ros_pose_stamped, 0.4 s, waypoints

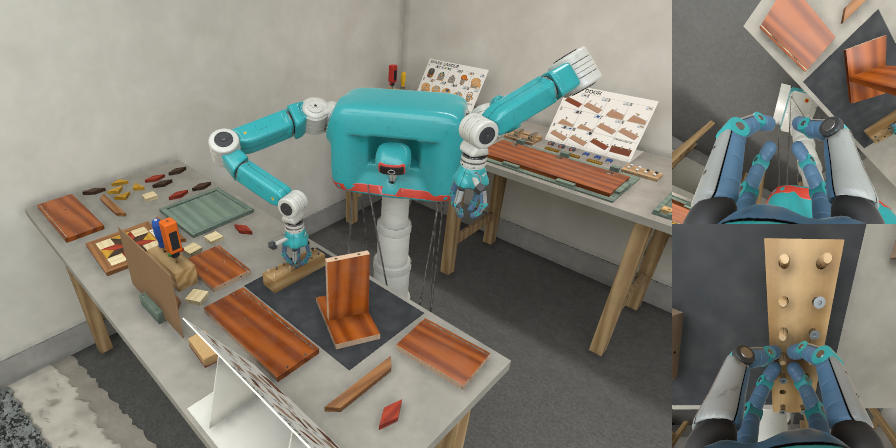R 339 -252 58, -1 0 -100, -97 -25 1, 15, tips 0 -14 123, 14 0 123, 0 14 123, -14 0 123. L 383 242 348, 1 -1 -100, 86 -51 1, 29, tips 0 21 123, 22 0 123, 0 -21 123, -21 0 123. Base. Camera 1494 235 967, -81 -25 -52, -28 96 -2
right_pose: {position: {x: 0.3392, y: -0.2523, z: 0.0585}, orientation: {x: 0.790, y: -0.613, z: -0.002, w: 0.002}}
right_gripper: {position: 0.0149}
right_thumb: {thumb_x: 0.0000, thumb_y: -0.0138, thumb_z: 0.1229}
right_index: {index_x: 0.0141, index_y: 0.0000, index_z: 0.1229}
right_middle: {middle_x: 0.0000, middle_y: 0.0145, middle_z: 0.1233}
right_ring: {ring_x: -0.0144, ring_y: 0.0000, ring_z: 0.1232}
left_pose: {position: {x: 0.3834, y: 0.2416, z: 0.3481}, orientation: {x: 0.868, y: 0.496, z: 0.001, w: 0.006}}
left_gripper: {position: 0.0293}
left_thumb: {thumb_x: 0.0000, thumb_y: 0.0213, thumb_z: 0.1235}
left_index: {index_x: 0.0217, index_y: 0.0000, index_z: 0.1231}
left_middle: {middle_x: 0.0000, middle_y: -0.0213, middle_z: 0.1230}
left_ring: {ring_x: -0.0215, ring_y: 0.0000, ring_z: 0.1232}
base: {forward: 0.0000, left: 0.0000, turn_left: 0.000}

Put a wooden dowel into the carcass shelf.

right_pose: {position: {x: 0.3394, y: -0.2525, z: 0.0582}, orientation: {x: 0.790, y: -0.613, z: -0.002, w: 0.002}}
right_gripper: {position: 0.0000}
right_thumb: {thumb_x: 0.0000, thumb_y: -0.0055, thumb_z: 0.1231}
right_index: {index_x: 0.0065, index_y: 0.0000, index_z: 0.1232}
right_middle: {middle_x: 0.0000, middle_y: 0.0058, middle_z: 0.1235}
right_ring: {ring_x: -0.0058, ring_y: 0.0000, ring_z: 0.1235}
left_gripper: {position: 0.0297}
left_thumb: {thumb_x: 0.0000, thumb_y: 0.0214, thumb_z: 0.1235}
left_index: {index_x: 0.0213, index_y: 0.0000, index_z: 0.1229}
left_middle: {middle_x: 0.0000, middle_y: -0.0221, middle_z: 0.1230}
left_ring: {ring_x: -0.0214, ring_y: 0.0000, ring_z: 0.1233}
base: {forward: 0.0002, left: 0.0000, turn_left: 0.000}
